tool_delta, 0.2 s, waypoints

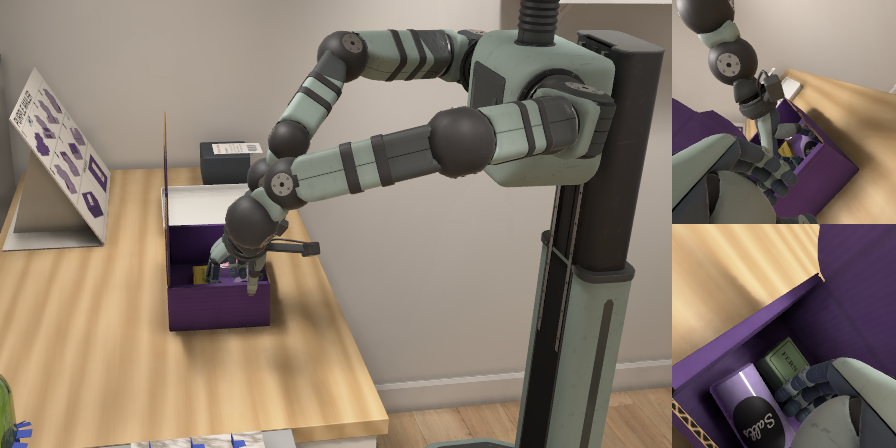R -143 693 1347, 24 97 5, -95 25 -17, 47, tips 13 7 104, 17 69 105, 3 64 103, -10 68 102. L -110 600 1192, -4 98 20, 20 21 -96, 26, tips 12 -20 104, 17 -59 105, 4 -58 105, -10 -59 102. Base. Camera 1530, 1 39 92, 100 -3 0

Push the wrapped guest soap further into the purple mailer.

R499502510504500499512t499501500i500507500m502519502r500510500 L498501502500500500501t500500500i500500500m500501500r500500500 B500500500
